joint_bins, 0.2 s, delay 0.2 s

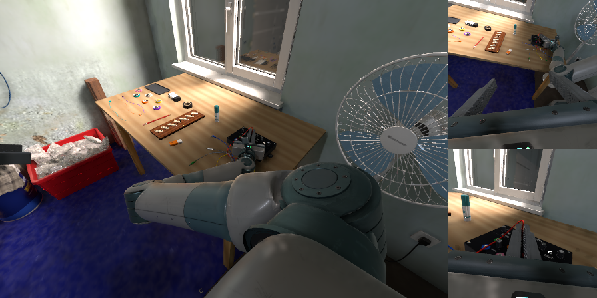R joints 61 -16 112 121 41 -49 83, 431 -694 60, 42 -90 -8, -91 -42 0, 6. L joints 74 24 -48 82 -72 82 -21, 663 -9 295, -11 -81 -57, -95 -8 30, 128. Torso joints 572. Camera 106 -63 584, 46 -58 -67, -78 -62 0

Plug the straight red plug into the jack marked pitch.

130 129 129 128 128 127 127 1 128 128 128 128 128 128 128 255 129
